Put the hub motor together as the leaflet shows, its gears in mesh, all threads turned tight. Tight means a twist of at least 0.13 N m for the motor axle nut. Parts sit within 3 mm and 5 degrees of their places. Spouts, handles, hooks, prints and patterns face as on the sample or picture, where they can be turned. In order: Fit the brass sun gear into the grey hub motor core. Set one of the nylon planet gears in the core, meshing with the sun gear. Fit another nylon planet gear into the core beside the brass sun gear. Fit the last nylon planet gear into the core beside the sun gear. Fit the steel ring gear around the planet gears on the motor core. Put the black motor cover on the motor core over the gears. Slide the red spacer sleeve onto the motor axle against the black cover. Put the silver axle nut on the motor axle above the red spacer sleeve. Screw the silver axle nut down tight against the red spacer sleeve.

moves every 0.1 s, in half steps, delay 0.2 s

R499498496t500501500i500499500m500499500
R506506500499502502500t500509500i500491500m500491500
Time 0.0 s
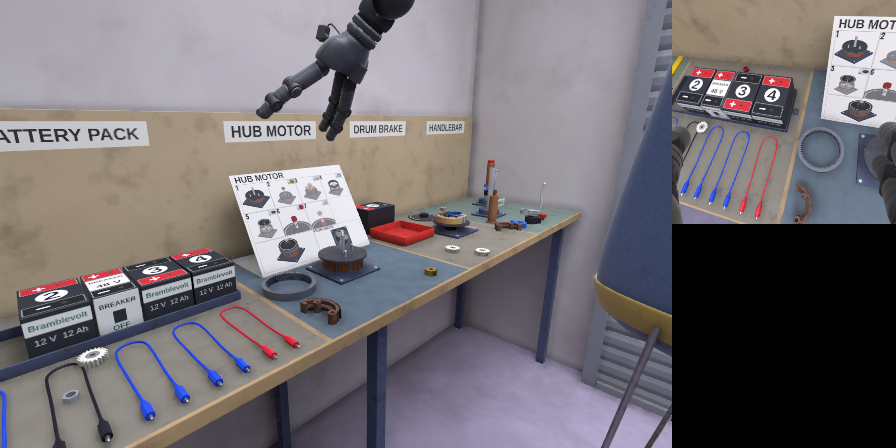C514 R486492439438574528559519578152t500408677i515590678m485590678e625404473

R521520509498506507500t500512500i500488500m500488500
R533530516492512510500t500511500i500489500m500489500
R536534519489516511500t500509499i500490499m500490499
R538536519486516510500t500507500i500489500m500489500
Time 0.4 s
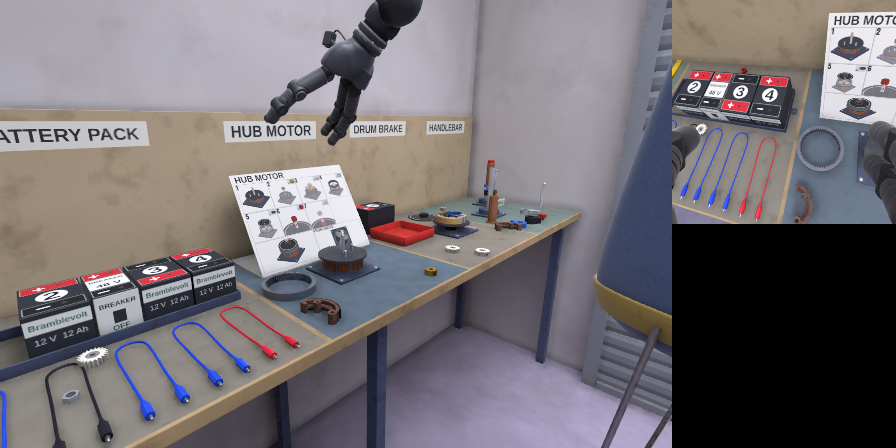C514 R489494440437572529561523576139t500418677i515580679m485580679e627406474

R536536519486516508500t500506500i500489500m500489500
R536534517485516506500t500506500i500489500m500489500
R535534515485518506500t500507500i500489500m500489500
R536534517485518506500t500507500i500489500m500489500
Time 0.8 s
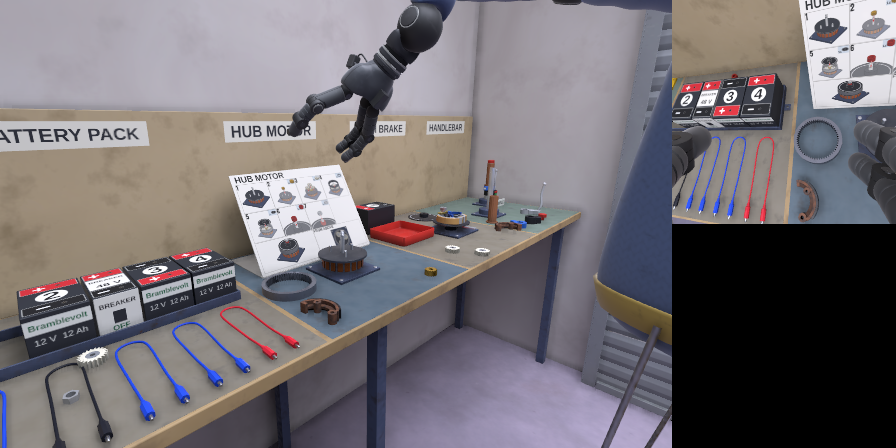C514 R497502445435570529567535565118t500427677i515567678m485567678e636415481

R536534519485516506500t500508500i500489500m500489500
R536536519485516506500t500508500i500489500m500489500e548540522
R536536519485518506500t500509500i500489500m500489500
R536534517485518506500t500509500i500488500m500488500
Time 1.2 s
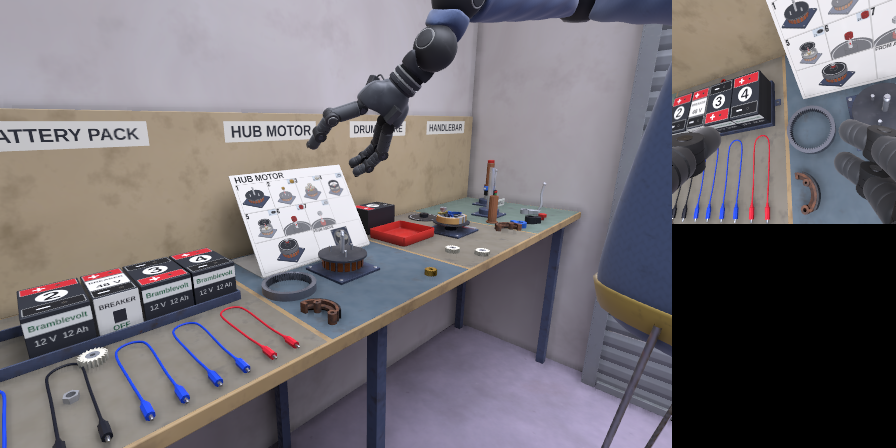C514 R505510449435571529573545552097t500435677i515554678m485554678e644423485

R536534517483516507500t500509500i500488500m500488500
R536534519485516506500t500509500i500488500m500488500
R536536519485518506500t500510500i500495500m500495500
R536536517485518506500t500511500i500494500m500494500
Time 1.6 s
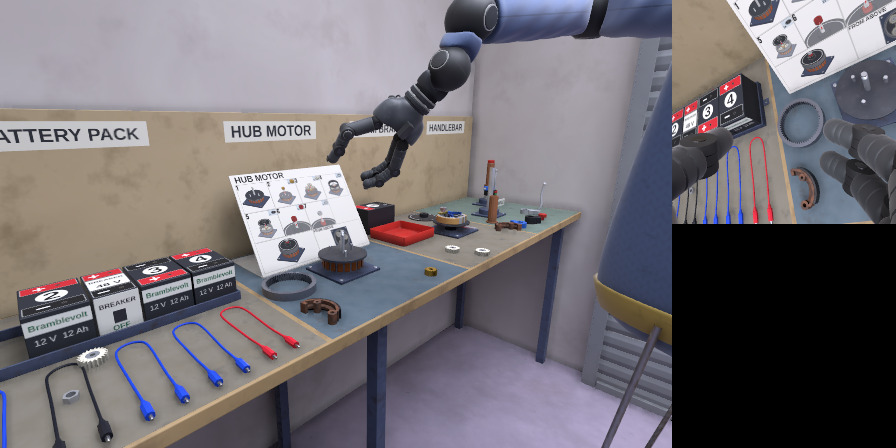C514 R513518454435571529576554536073t500446677i515541678m485541678e653431489

R536534519485516506500t500512500i500496500m500496500
R536534517485516506500t500512500
R536536519484518509500t500504499i500495499m500495499e560544508
R536536517484518509500t500512497i500489498m500489498e560546506
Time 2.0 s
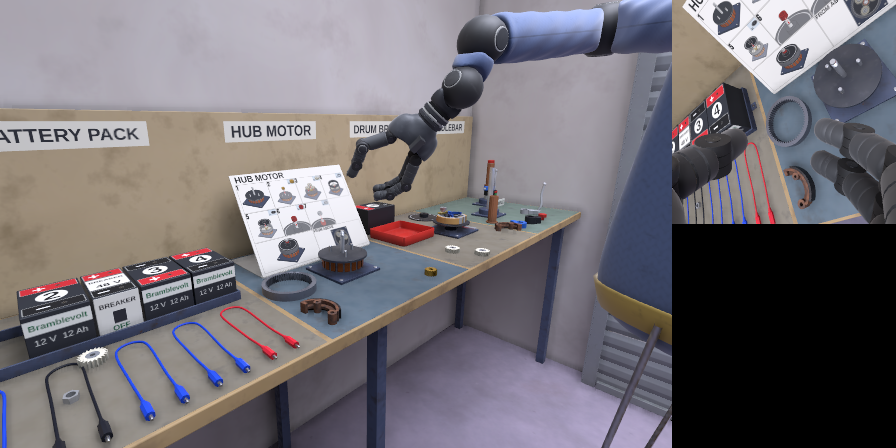C514 R522526458436571529577561520053t500459677i515534678m485534678e663440492

R536534517485516506500t500504499i500497499m500497499
R536534519485516504500t500511498i500494499m500494499
R536534519485518504500t500498501i500506501m500506501
R536534517482518503500t500497501i500505501m500505501
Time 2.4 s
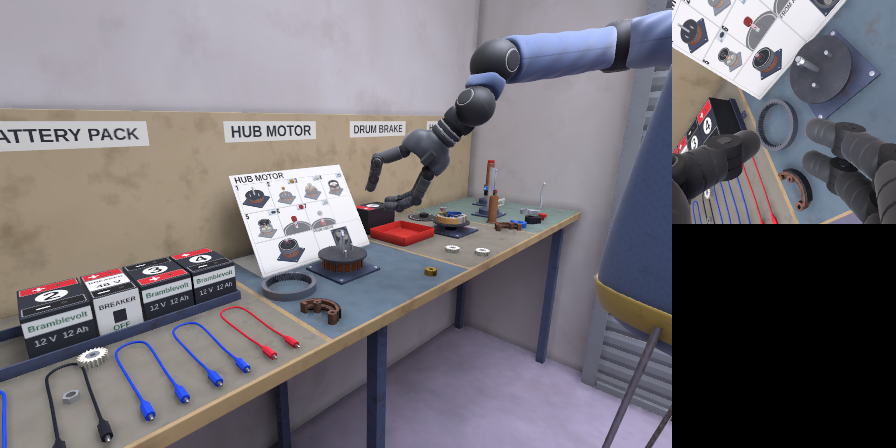C514 R530534463436571529574567502036t500469675i515527677m485527677e675449493

R534534520481518499500
R534534520479518493500
R534534518477518485500
R532532518476518482500e494480500
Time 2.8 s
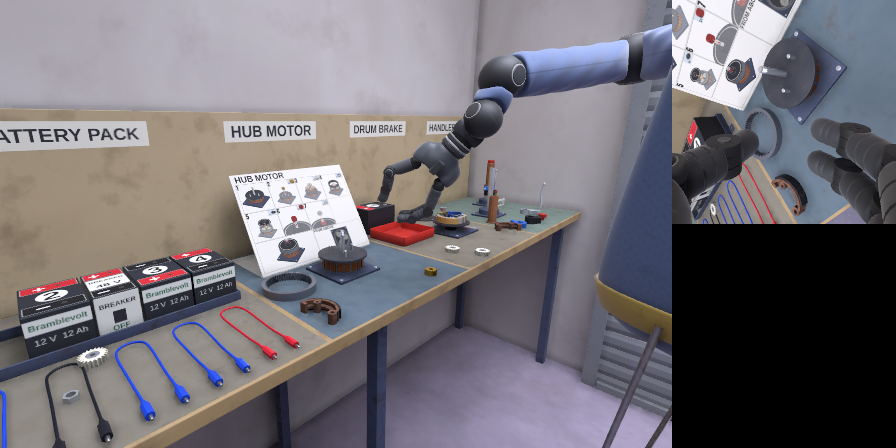C514 R538542467439574528573566483043t500467676i515532678m485532678e684457493

R532532518475520478500e485476500
R532534520477520475500
R532532520479520475500
R532534518479522475500
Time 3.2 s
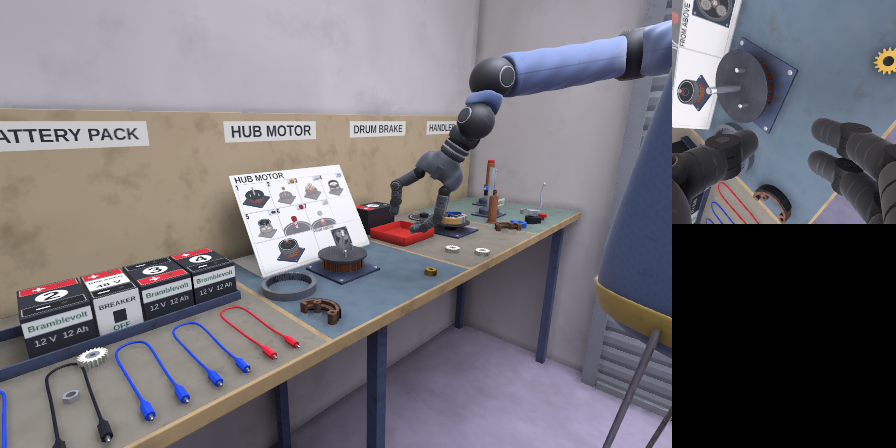C514 R546550471453586521577551461043t500466676i515532678m485532678e684454493

R532534518481524474500
R530534519482524474500
R531534521482524474500
R530536519482524474500e465498501
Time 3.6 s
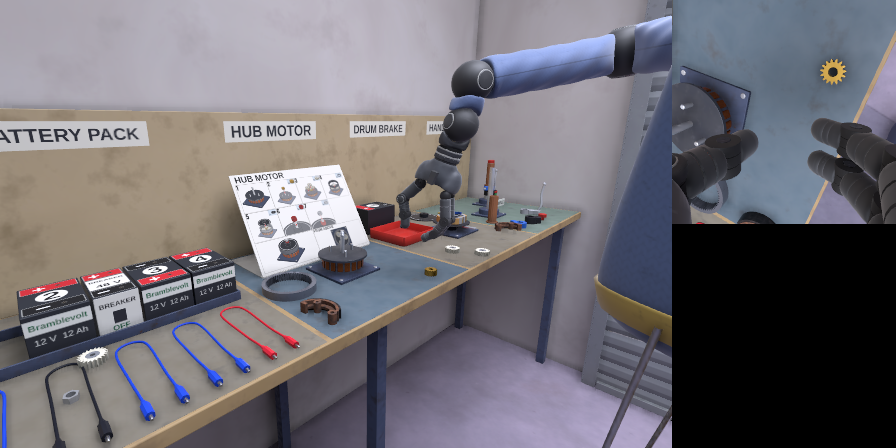C514 R554559476472595513576530442043t500466676i515532678m485532678e678452493

R532536518484524473500e454474498
R529536517489520476500e449458495
R525538514492516479500e451464495
R515534510494510487500e466486497
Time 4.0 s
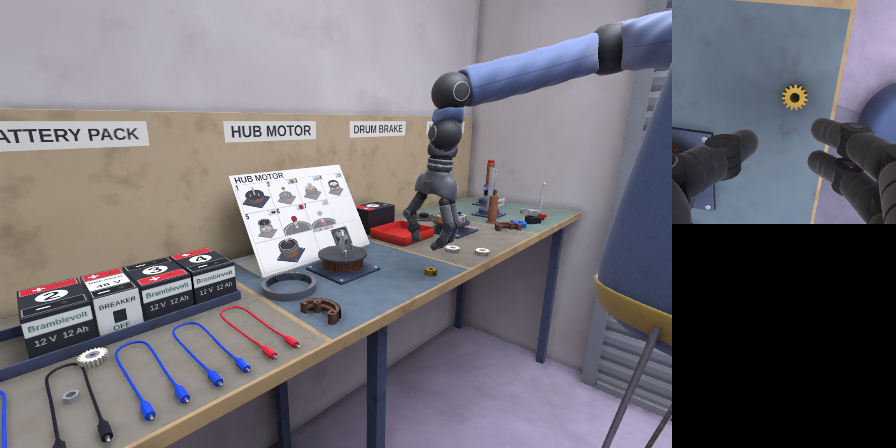C514 R562567480492600503568508427043t500466676i515532678m485532678e670450493

R505524505498504494500e481502499
R502514499
hold
hold
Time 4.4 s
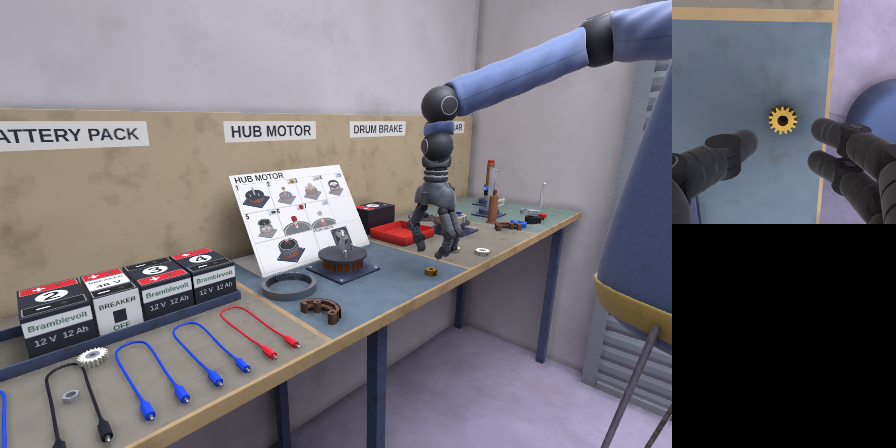C514 R565574482500600500563500423043t500466676i515532678m485532678e663446493

hold
hold
R499498496
R496496495
hold
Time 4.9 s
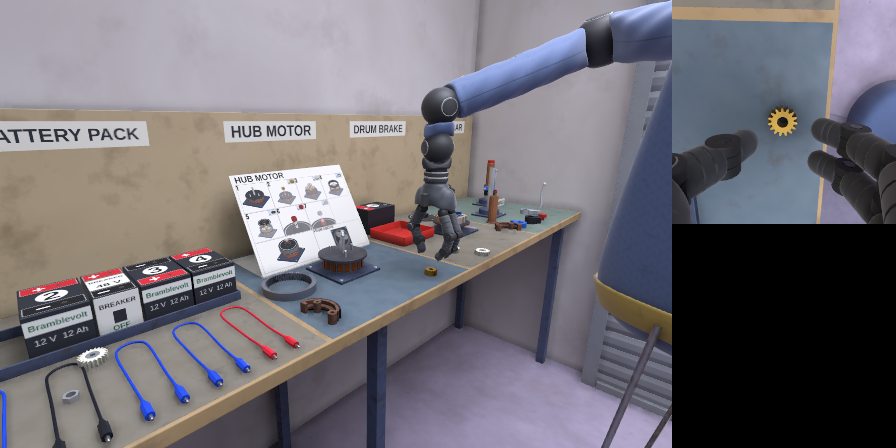C514 R565574482500600500563500423043t500466676i515532678m485532678e663446493

hold
R499500498
R501516502
R501532504
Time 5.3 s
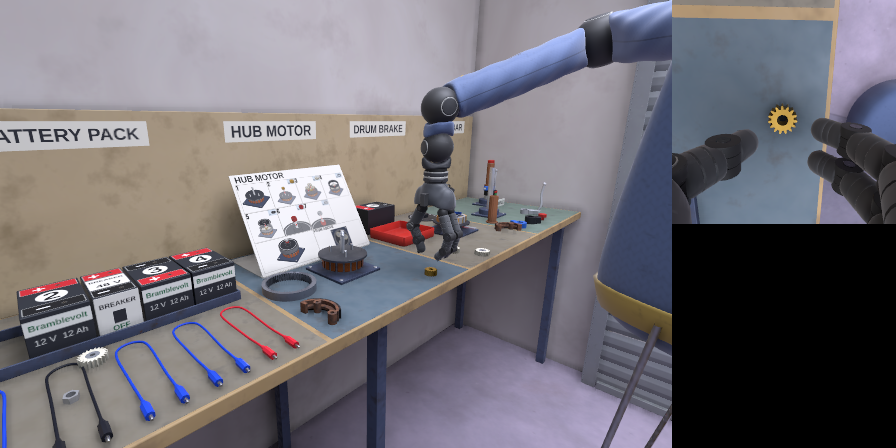C514 R564574482500600500563500423043t500466676i515532678m485532678e662446493

R501540504
R501540502
R500540500
R500536500
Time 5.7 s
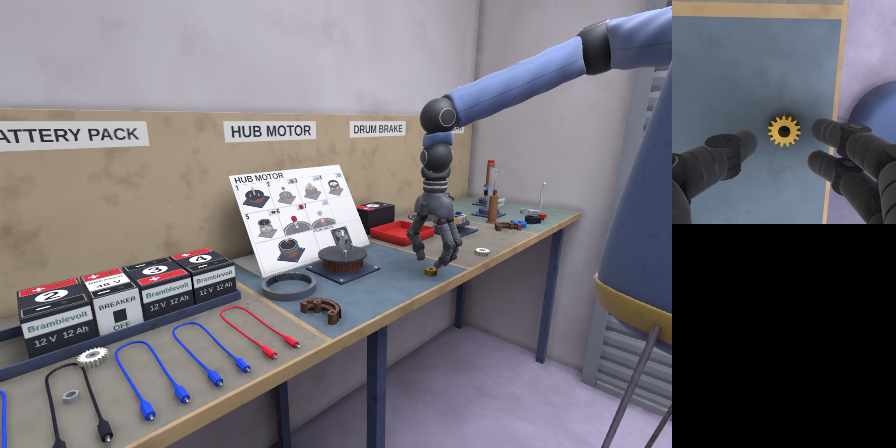C514 R565582483500600500563500423043t500466676i515532678m485532678e662450493

R501526498
R499512498
R499506498
hold
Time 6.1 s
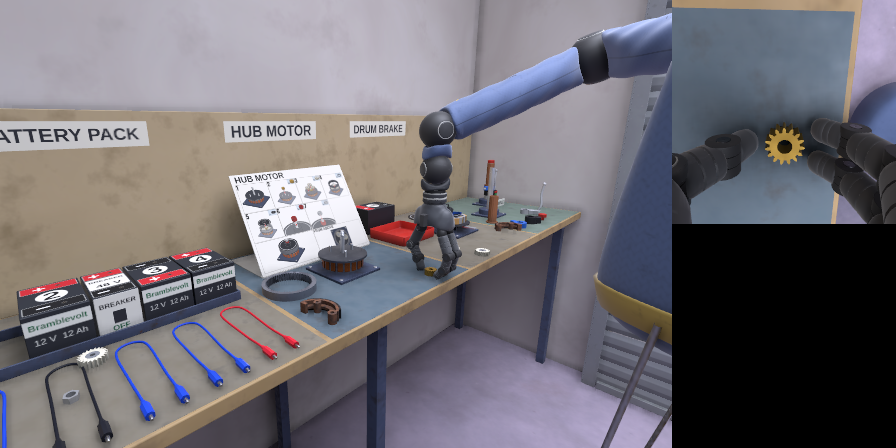C514 R565588483500600500563500423043t500466676i515532678m485532678e661455493

R499506498
Ri500501501m500501501
hold
R499502498t500499501
R499500498t500503501i500497501m500497501
Rt500504500i500496500m500496500
Rt500505500i500495500m500495500
Rt500506500i500494500m500494500
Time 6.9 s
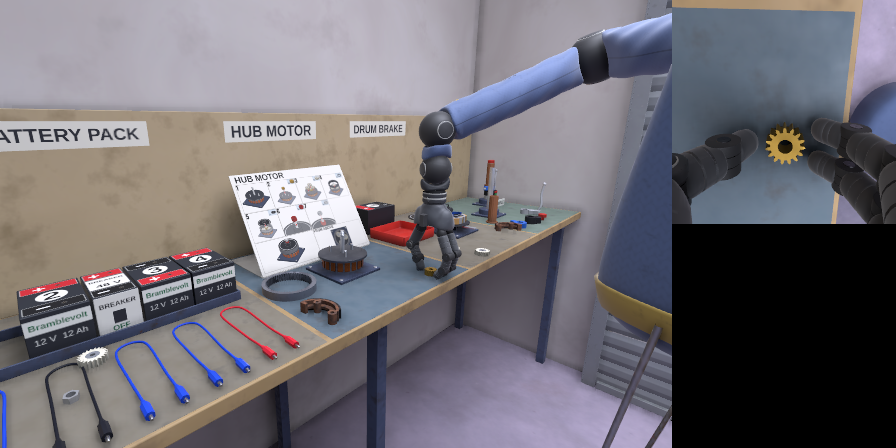C514 R565588483500600499563499423043t500467677i515532678m485532678e661456493

Rt500505500i500495500m500495500
Rt500505500i500495500m500495500
Rt500506500i500495500m500495500
Rt500506500i500495500m500495500
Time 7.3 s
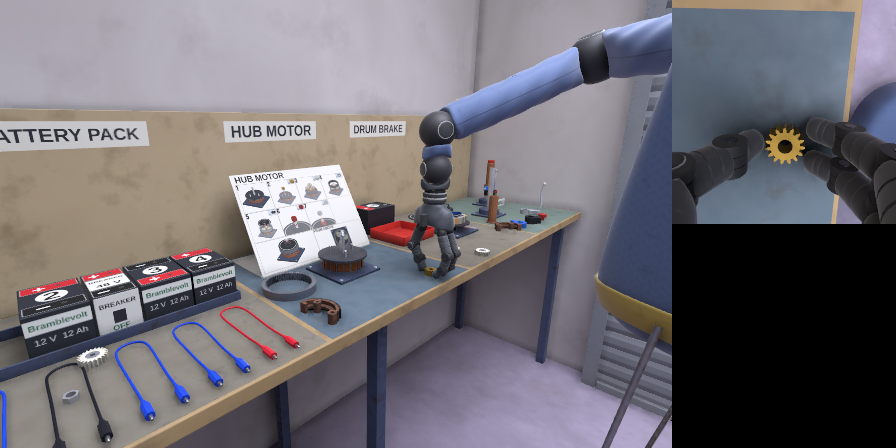C514 R565588483500600500563500423033t500472677i515527678m485527678e661456493

Rt500506500i500495500m500495500
Rt500501500i500499500m500499500
Rt500506498i500497499m500496499
Rt500510496i500493498m500493498
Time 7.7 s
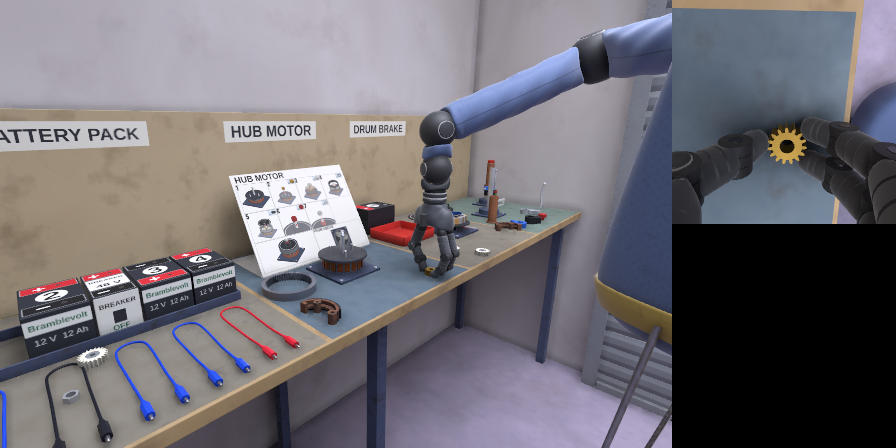C514 R565588483500600500563500423025t500476677i515523678m485524678e661455493

Rt500514495i500491497m500491497
Rm500491497
R499500498i500491497m500490497
hold
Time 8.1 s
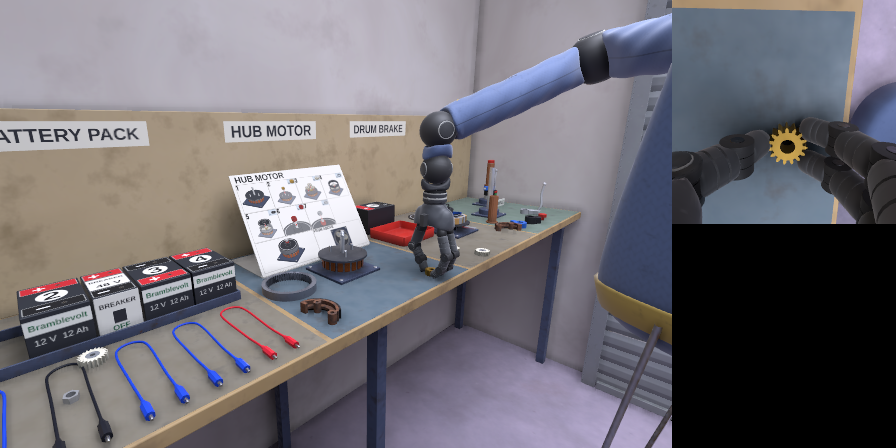C514 R565588483500600500563500423022t500478677i515522678m485523678e661456493

hold
R497482497e498488499
R489464499500502500500e493476498
R464448504500506500500
R438442509500510500500
R418442512500514500500
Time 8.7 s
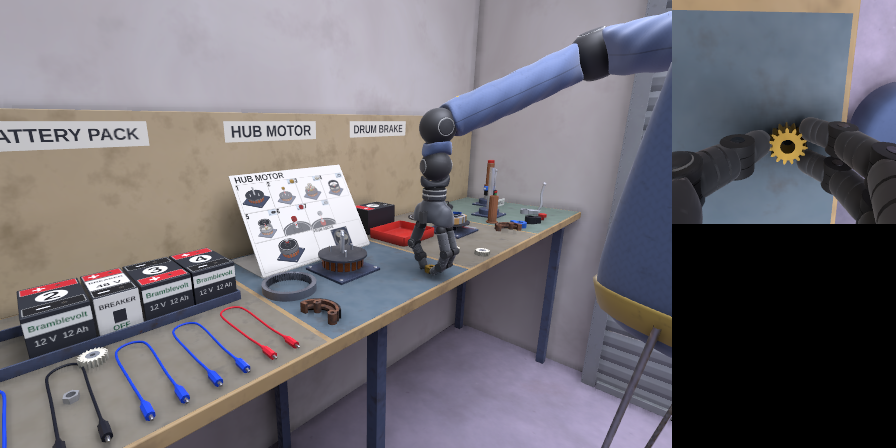C514 R564585483500600500563500422022t500478677i515522678m485522678e661453493

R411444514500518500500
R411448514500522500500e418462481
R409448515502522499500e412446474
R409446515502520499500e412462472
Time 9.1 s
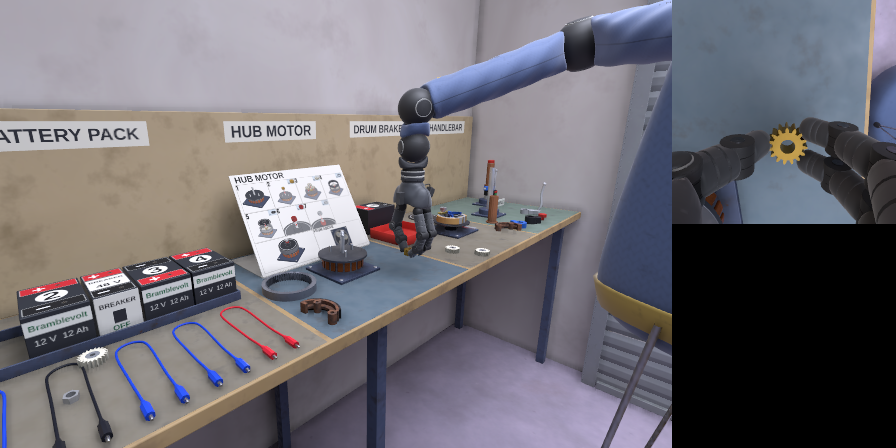C514 R549573487500600499555500416022t500478677i515522678m485522678e649448491

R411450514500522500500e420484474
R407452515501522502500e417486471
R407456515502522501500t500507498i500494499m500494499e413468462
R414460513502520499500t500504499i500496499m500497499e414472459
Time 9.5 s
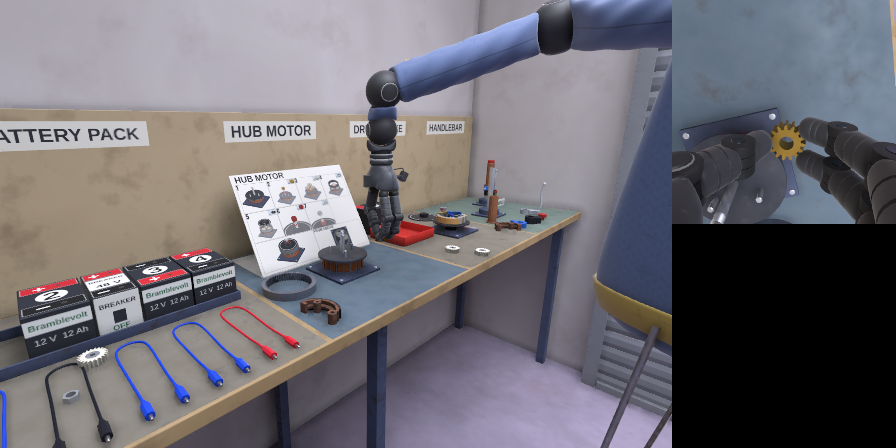C514 R529562491501600499540499408012t500484675i515518677m485518677e630439486

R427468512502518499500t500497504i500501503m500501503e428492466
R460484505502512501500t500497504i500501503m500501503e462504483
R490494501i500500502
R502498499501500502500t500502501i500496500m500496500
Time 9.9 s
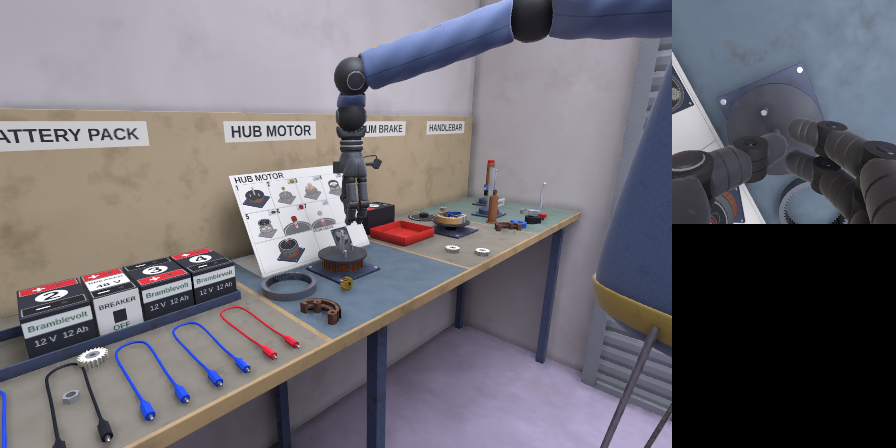C514 R511554494501600499526499403000t500490673i515512676m485512676e612434478

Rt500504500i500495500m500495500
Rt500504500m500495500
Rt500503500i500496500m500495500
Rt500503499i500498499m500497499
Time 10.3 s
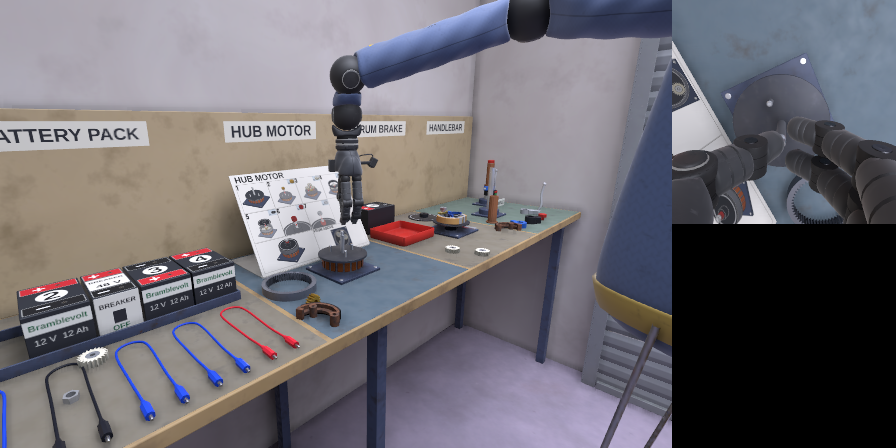C514 R509554495500600500524500403000t500489676i515511678m485511678e612434478

R497498488499504502500m500499499
R491498465496512507500t500493500i500507500m500508500
R486498442493522512500t500482501i500518501m500516501
R481502422492528515500t500477501i500521501m500522501
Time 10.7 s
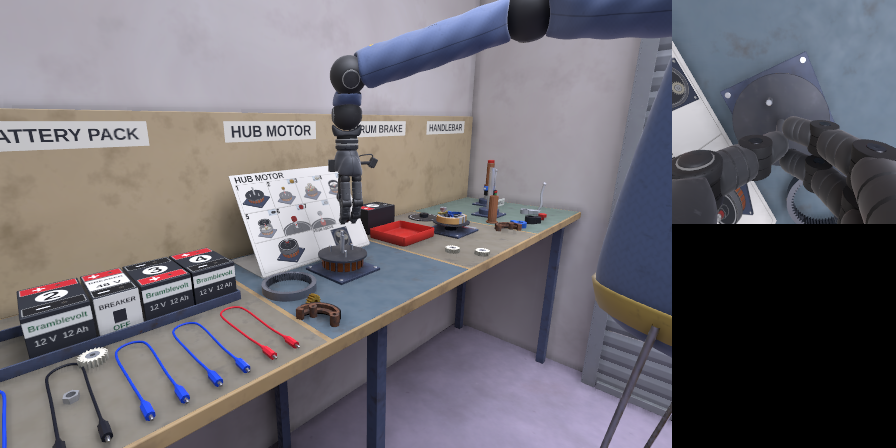C514 R509554494499600499523500403000t500492676i515508677m485507678e612434478

R479506415490530517500t500482500i500517500m500517500
R476508413491530519500i500509500
R479512417489530520500
R479518415489532520500e534556520
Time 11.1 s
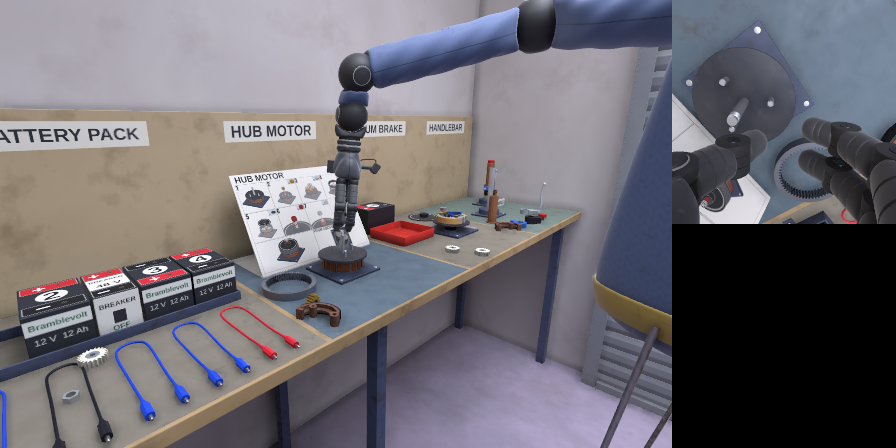C514 R505555479488599495504496400033t500472677i515527678m485526678e619440482

R479522417489532520500
R477526417489530520500
R478530419489530520500
R478534421489530520500
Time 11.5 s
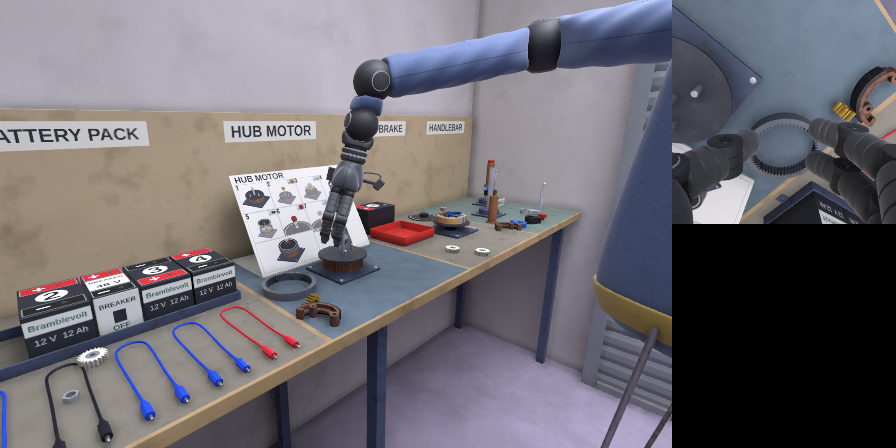C514 R500558461473596493482488402040t500468676i515530678m485530678e626451486

R480536420489530520500
R480540420491530519500e506578498
R481542424491530519500e503578495
R483542430489532520500e507582494
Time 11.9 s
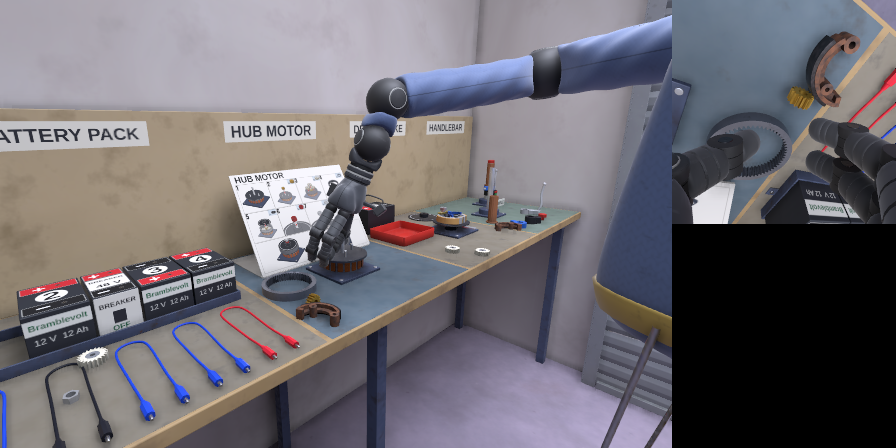C514 R495566445458591494462477410040t500468676i515530678m485530678e629467487

R487538445490528517500e509576494
R489526461494520514500
R495518474496512509500
R496508486499506504500
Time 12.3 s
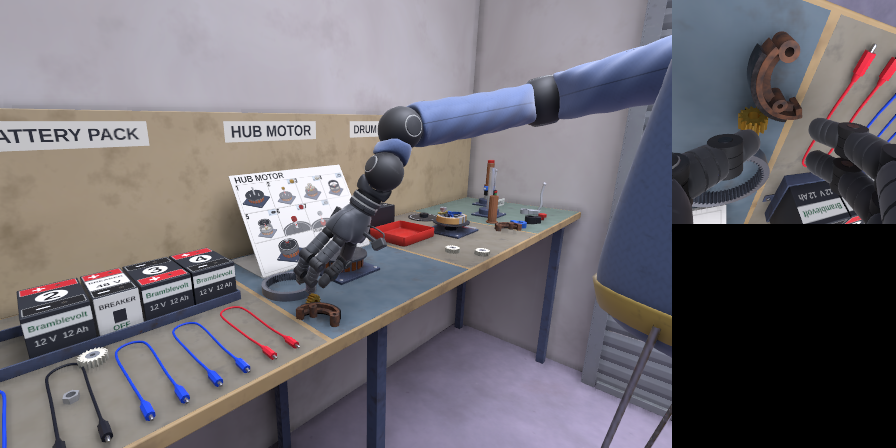C514 R491574431446584499447465423040t500468676i515530678m485530678e629482486

hold
R499498498
hold
hold
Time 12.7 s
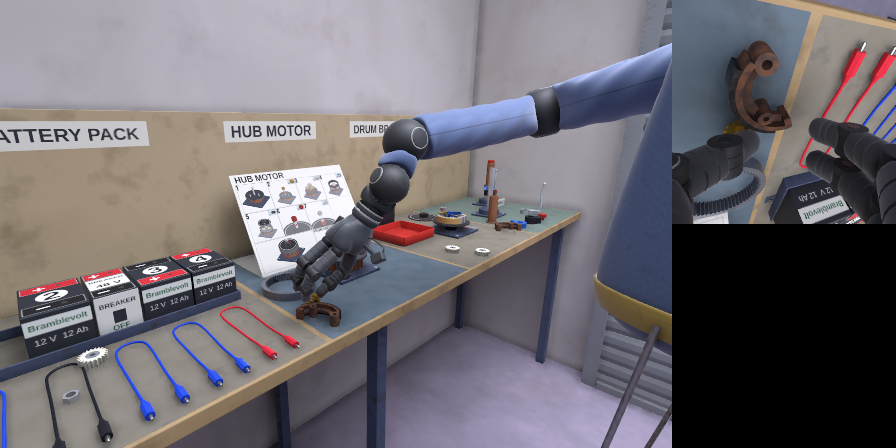C514 R490577428443582501444462427040t500468676i515530678m485530678e629488485

R496506501
R495514504
R495514504
R493506504
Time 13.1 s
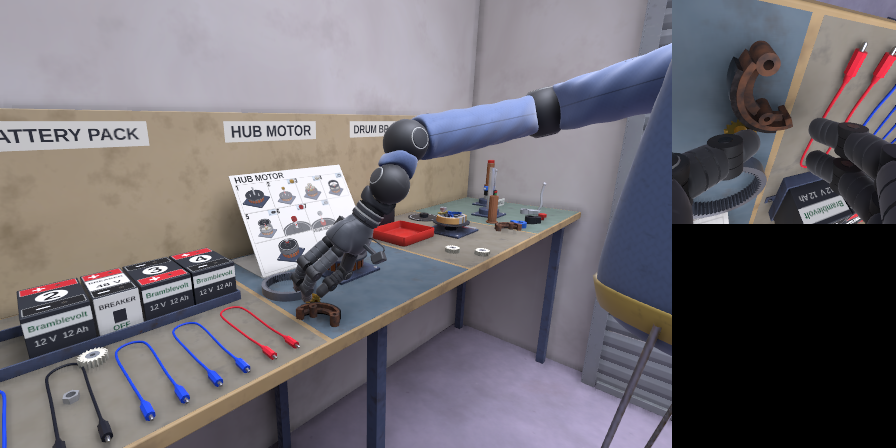C514 R490577428443582501444462426040t500468676i515530678m485530678e629488485

R489500505
R487496506
R486494508
R486494510
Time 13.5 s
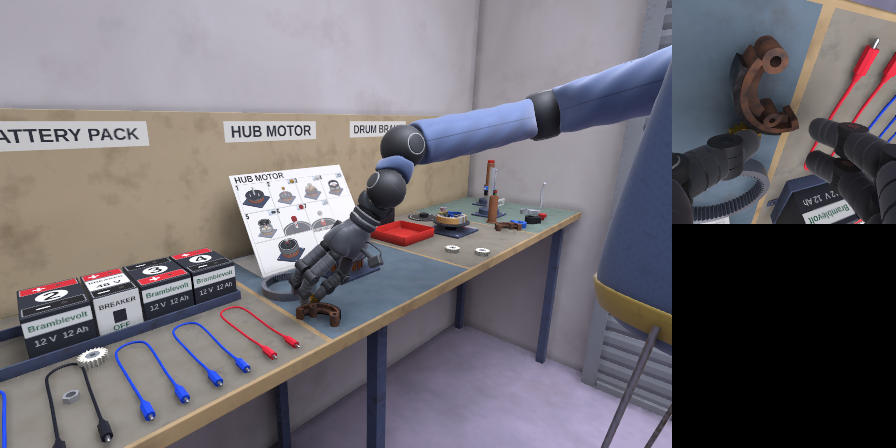C514 R488579430443582501444462426040t500468676i515530678m485530678e629489485

R486494510
R486494508499502498500
R487494512498506486500e462476492
R488494516496512476500e438458484
